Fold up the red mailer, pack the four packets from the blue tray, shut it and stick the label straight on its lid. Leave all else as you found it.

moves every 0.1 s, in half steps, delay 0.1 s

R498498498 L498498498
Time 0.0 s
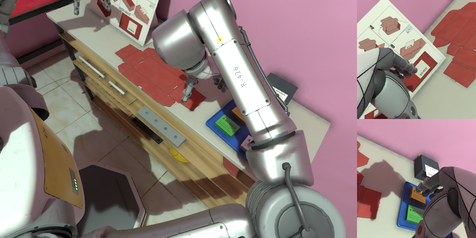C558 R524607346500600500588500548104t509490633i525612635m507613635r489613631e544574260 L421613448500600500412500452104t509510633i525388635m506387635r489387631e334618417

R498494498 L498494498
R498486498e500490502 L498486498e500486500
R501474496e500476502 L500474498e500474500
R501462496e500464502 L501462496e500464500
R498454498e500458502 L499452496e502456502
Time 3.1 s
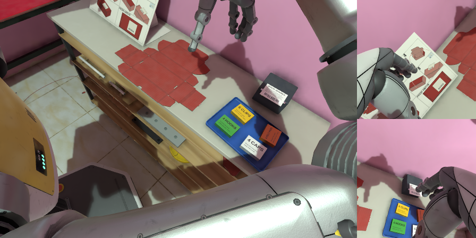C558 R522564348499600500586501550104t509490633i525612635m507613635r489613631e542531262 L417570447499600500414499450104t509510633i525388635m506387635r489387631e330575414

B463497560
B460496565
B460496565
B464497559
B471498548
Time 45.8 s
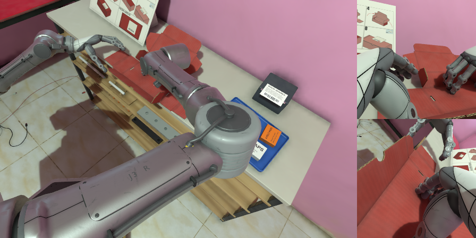C558 R487648393512597520422497563097t509494634i524609636m506607635r488609631e523572289 L443642412576560474442543430099t509506634i525391635m507391635r489391631e325650354

Rt500503501m500501500 L543484498e543506511
Rt500502500i501500500 L534470513e539498524
Rt500503501 L534464517e538494526
Rt500505501i501500500m500499500 L537466510e541496522
Rt500506501 L541476494e543502511
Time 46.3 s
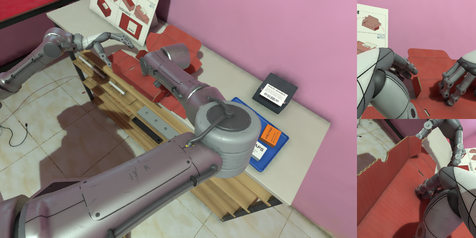C558 R486648393512597520422497563098t509494634i524608636m506608635r488609631e523572289 L452638413576560475442544431100t509508633i525391635m507391635r489391631e335650357

Rt500507501i500499500 L545484483t500497501
Rt500507501 L542496474
Rt500507501 L537506469t501496501
Rt500506501i500501500 L525516467
Rt500505501 L515520468
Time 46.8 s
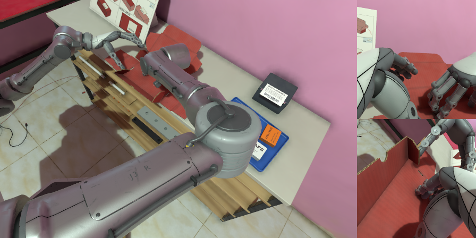C558 R487648393512597520422497563096t509494634i524607636m506607635r488609631e523572289 L463635408576560475442544431099t509506634i525391635m507391635r489391631e345652357

Rt500504501m500501500 L506516477
Rt500503501i501501500 L502510486
L499506494t500501499
Lt500502499
Rt500505501i500499500 Lt500503499
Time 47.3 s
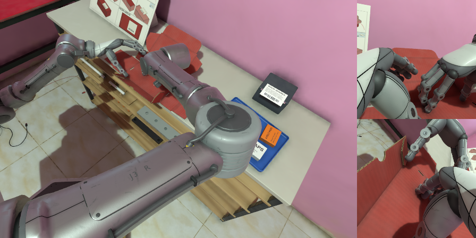C558 R487648393512597520422497563097t509494634i524609636m506607635r488609631e523572289 L464638403576560475442544431096t510504634i525391635m507391635r489391631e346654352

Rt500506501m500499500
Rt500507501i500499500 Lt499504499
Rt500507501 L502496502
Rt500507501 L506478515t499505499
Rt500506501 L501460531
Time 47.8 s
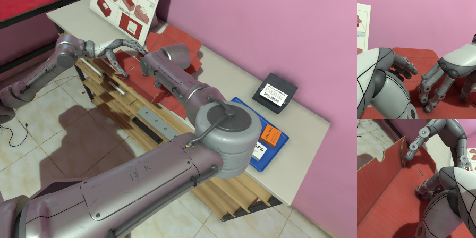C558 R487648393512597520422497563096t509494634i524607636m506607635r488609631e523572289 L464638404576560475442544431098t510505633i525391635m507391635r489391631e346654352

Rt500506501 L468460550
Rt500505501i501501500 L434472561t500499500
R497518491t500504501m500501500 L439484555494498501500t500498501
R496518489t500504501 L465494541483498504500
R492518485t500504501i501501500 L489500533472498508500
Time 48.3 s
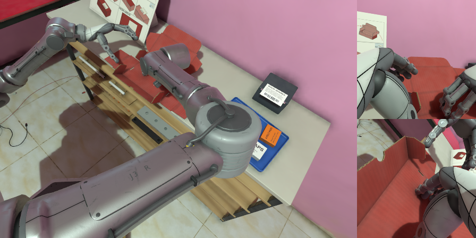C558 R486648393513597520422497563097t509494634i524608636m506607635r488609631e524572289 L455630416576560474443542430100t509508633i525391635m507391635r489391631e339648363

R489518478t500505501i501500500 L499500534462496512500t500499500
R486518476t500506501 L509504536451494517500
R485518478t500507501m500499500 L515506535447494516500
Rt500507501i502500500 L511502522466496511500
Rt500507501
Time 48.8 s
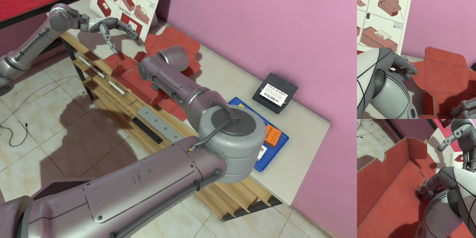C558 R484648390513597521422497562098t509493634i523607636m506607635r488609631e525572287 L455631425571554454443506418099t509506634i525391635m507391635r489391631e343641374

Rt500507502 L500498498500500502500
Rt500506502i502501500 L500498498500500500500
R495518491t500505501m500501500
Rt500506501
Rt500506501 Lt499504499i500494498m500498499
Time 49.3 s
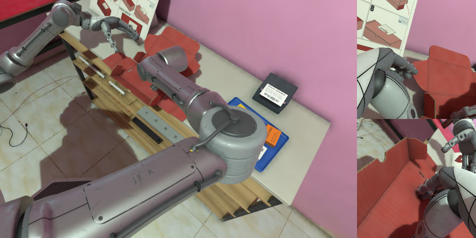C558 R484648390512597521422496562098t509493634i523607636m506607635r488609631e525572287 L455631426570553452443500418099t509506634i525391635m507391635r489391631e344640375

Rt500506501 Lt498515495i500482491m500488495r500493497
Rt500506501 Lt497524489i500474484m500477487r500481490
Lt497527483i500474481m500471480r500473483
Lt498519486i500482484m500480484r500474481
Lm500490491
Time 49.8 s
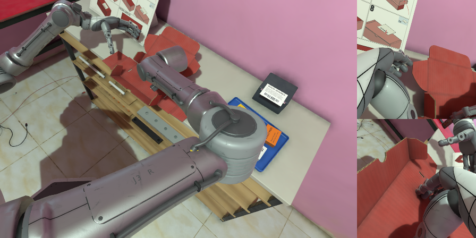C558 R484648390512597521422497562099t509493633i523608636m506607635r488609631e525572287 L455631426570553452443500418104t506530624i525367621m507370624r489374622e344640375

Lt500504496m500495495r500492493
Lr500497497
L502502498495502503500t500499500i500501502m500501502r500502502
L511512506469506516500t500496503i500505505m500504505r500505505
L521522511443512528500e554450559
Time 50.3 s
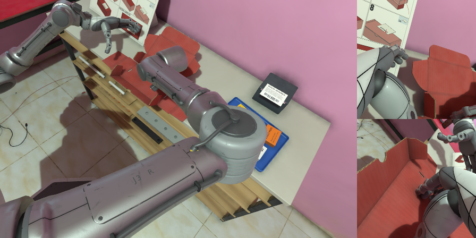C558 R484648390512597521422496562099t509493633i523608636m506607635r488609631e525572287 L455631426569553451442499418104t506539615i525358612m507358613r489357609e344640376

L529522509439518527500t500498502i500502501m500501500
L533516495451520519500t499494504i500503502m500502500
L547508473471522506500t500499500i500500501m500501501
L556502454487520492500t499497502i500503502m500502502
L537502455496514485500t500502498i500500501
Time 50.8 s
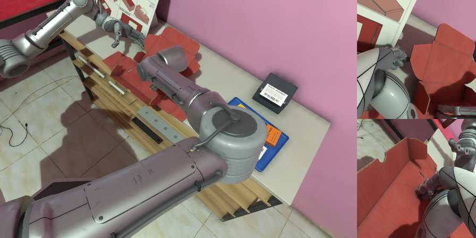C558 R484648390512597521422496562099t509492633i523608636m506607635r488609631e525572287 L463636424550534420434455440104t506533619i525363617m507363617r489362614e359628387

L505504464500506484500
L476506462505502483500
L459510451507502481500
L457512451509502479500
L463516454516502476500i501501500
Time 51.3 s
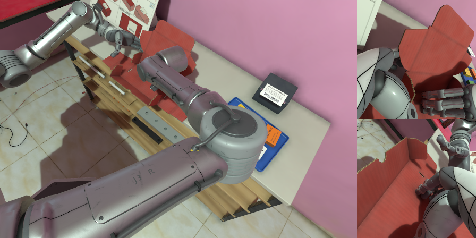C558 R484648390512597521422496562099t509493633i523608636m506607635r488609631e525572287 L463637413549527417424467444104t506534618i525363618m507364618r489362614e356636380

L470522461527500470500
L479528468534496465500
L492524474526486474500
L501518478517476484500
L509510479510472489500i500502501
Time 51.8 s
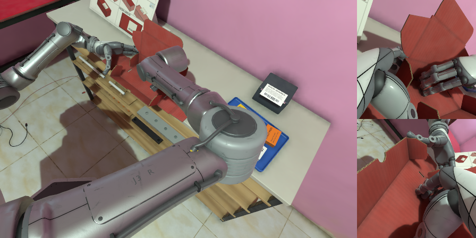C558 R484648390512597521422496562099t509493633i524608636m506607635r488609631e525572287 L456643404560532426422500437104t506534618i525362617m507364618r489362614e347649363

L513504480505476493500
L513498484498484500500i500503502
L508496489493490503500
L507496493
L507496495
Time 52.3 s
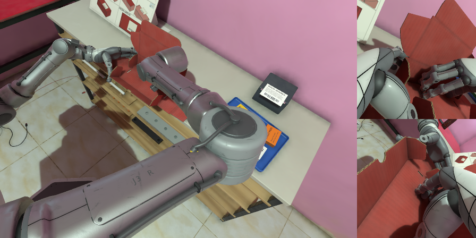C558 R484648390512597521421496562099t509492633i525608636m506607635r488609631e525572286 L458644401574531440435506424104t506536617i525363617m507364618r489362614e346655350

hold
Li501503502
L505498493t500498502i501501501m500501502r500502502
L504498486500496500500t500495505i501500500m500505504r500505505
L503498482500492502500m500505504r500505505
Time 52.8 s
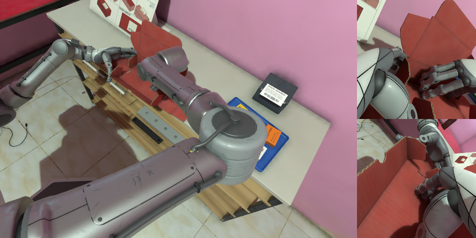C558 R484648390511597521421496562100t509491633i525608636m506607635r488609631e525572286 L458644401574531440436505423104t506536617i524363617m507364619r489363615e346655350

L502498484498494502500t500496503m500505504r500506505
L503498490496496501500t500496503m500505504r500507505
L506496499496498501500t501492506m500504504r500507504
L507494507493498503500m500505504r500506504
L506492513491498503500m500500499r500505504
